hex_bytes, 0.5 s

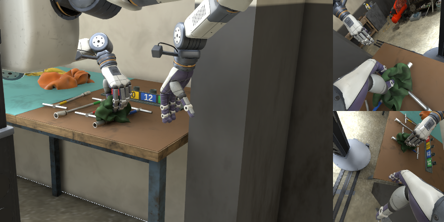R 43 337 1056, 25 92 -29, -56 39 73, 96, tips 15 -12 123, 21 106 124, 4 106 125, -13 107 122, -28 104 102. L -166 390 1298, 0 100 0, -62 0 79, 3, tips 20 -42 123, 20 -60 126, 4 -58 124, -12 -53 122, -28 -54 109. Camera 439, 1 29 96, 100 -3 0

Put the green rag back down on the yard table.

8017FF8008008008000008008008008008008008008008008008008008008008006CE6CE3928027F7461FFF800800800800800800800800800800800800800800800
